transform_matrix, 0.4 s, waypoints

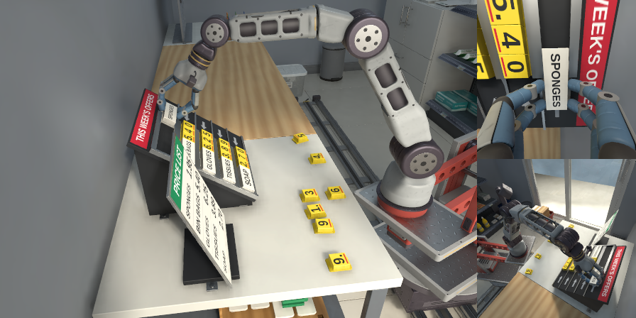R 964 -351 199, 53 -22 -82, 76 -31 57, 34, tips 19 -25 146, 18 25 146, -18 25 146, -18 -25 147. Base. Camera 1222 575 629, -38 -75 -55, -88 47 -4
matrix: 0.375 0.759 0.532 0.964 0.927 -0.306 -0.217 -0.351 -0.001 0.575 -0.818 0.199; gripper: 0.034; thumb: 0.019 -0.025 0.146; index: 0.018 0.025 0.146; middle: -0.018 0.025 0.146; ring: -0.018 -0.025 0.147
base: 0.000 0.000 0.000

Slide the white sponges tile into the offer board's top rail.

matrix: 0.376 0.759 0.532 0.958 0.927 -0.307 -0.217 -0.346 -0.002 0.574 -0.819 0.207; gripper: 0.042; thumb: 0.019 -0.030 0.146; index: 0.018 0.030 0.146; middle: -0.018 0.030 0.146; ring: -0.018 -0.031 0.147
